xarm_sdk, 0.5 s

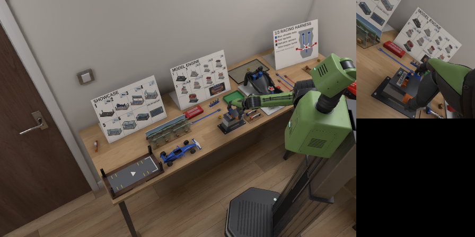R 344 -375 123, 1 -3 -100, 70 -72 3, 86, tips 15 -1 124, 24 100 125, 6 100 125, -10 43 56. Base. Camera 438 816 1447, 14 -62 -77, -98 -22 0
arm.set_servo_cartesian([344.2, -375.1, 122.7, 178.4, 0.9, 44.1])
arm.set_gripper_position(758)
arm.move_thumb(15.0, -1.0, 124.3)
arm.move_index(23.9, 99.6, 125.4)
arm.move_middle(6.2, 99.7, 125.2)
arm.move_ring(-9.9, 42.8, 55.7)
base.move(0.0, 0.0, 0.0)

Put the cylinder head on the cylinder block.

arm.set_servo_cartesian([344.2, -375.4, 109.5, 178.3, 0.9, 44.0])
arm.set_gripper_position(627)
arm.move_thumb(17.0, 35.0, 121.2)
arm.move_index(22.8, 80.1, 127.5)
arm.move_middle(5.4, 81.4, 124.7)
base.move(-0.1, 0.0, 0.0)
